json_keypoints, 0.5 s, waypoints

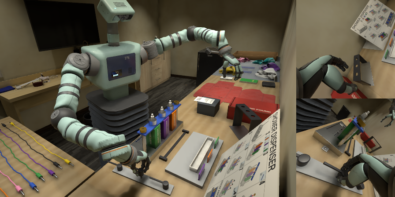R 539 -236 41, 0 0 -100, -4 100 0, 15, tips 13 25 104, 20 52 105, 5 53 105. L 567 332 280, 1 0 -100, -100 9 -1, 48, tips 13 -9 105, 20 -69 105, 6 -70 105. Base. Camera 943 -502 544, -72 57 -40, 64 76 -6
{"right": {"points": [538.8, -235.5, 161.0, 539.9, -253.4, 41.1, 538.5, -218.3, 40.9], "thumb": [13.2, 25.2, 104.1], "index": [19.8, 52.5, 105.4], "middle": [5.0, 53.4, 105.2]}, "left": {"points": [566.0, 332.7, 400.4, 532.9, 335.5, 280.3, 600.5, 329.5, 280.6], "thumb": [13.2, -9.1, 104.6], "index": [20.0, -69.2, 105.3], "middle": [5.8, -69.9, 105.1]}, "base": [0.0, 0.0, 0.000]}

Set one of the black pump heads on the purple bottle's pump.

{"right": {"points": [530.2, -220.0, 261.3, 531.0, -230.9, 141.4, 530.4, -210.5, 141.2], "thumb": [14.1, 40.7, 99.4], "index": [18.6, 44.9, 103.2], "middle": [4.4, 45.1, 102.3]}, "left": {"points": [565.7, 332.8, 400.6, 532.5, 335.6, 280.4, 600.4, 329.6, 280.8], "thumb": [13.2, -8.9, 104.7], "index": [19.9, -69.1, 105.4], "middle": [5.7, -70.8, 105.1]}, "base": [-0.1, 0.0, 0.000]}
